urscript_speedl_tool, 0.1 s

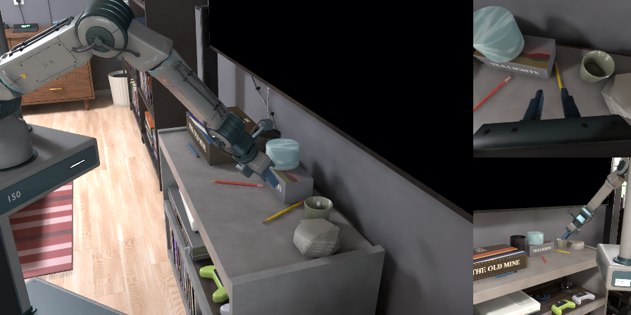R 88 555 1077, 50 79 36, 58 0 -81, 30. Camera 1342, 0 41 91, 100 0 0

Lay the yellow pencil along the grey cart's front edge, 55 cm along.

speedl(in_tool([-0.012, 0.092, 0.210, 0.12, -0.33, -0.31]), a=5)
rq_move(185)
